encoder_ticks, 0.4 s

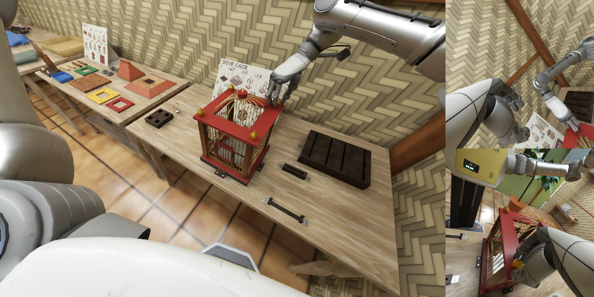R joints 96 37 -73 71 136 -86 -74, 646 -21 278, 0 0 -100, -62 78 0, 20, tips 15 32 135, 26 68 136, 7 68 136, -11 43 71. L joints 108 74 -63 101 113 -58 11, 634 150 581, 22 -26 -94, -60 72 -34, 42, tips 14 -22 134, 25 -80 135, 7 -80 135, -11 -80 131. Torso joints 670. Base. Camera 130 25 584, 61 20 -77, 31 -95 0
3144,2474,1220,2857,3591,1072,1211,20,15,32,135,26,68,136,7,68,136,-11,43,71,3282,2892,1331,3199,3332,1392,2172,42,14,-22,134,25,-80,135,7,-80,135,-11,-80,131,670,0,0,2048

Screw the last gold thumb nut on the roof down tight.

3159,2556,1166,2994,3565,1268,1427,1,18,61,124,24,53,131,7,55,130,-11,43,68,3283,2891,1331,3198,3332,1392,2172,42,13,-22,134,25,-80,135,7,-80,135,-11,-81,131,670,0,0,2048
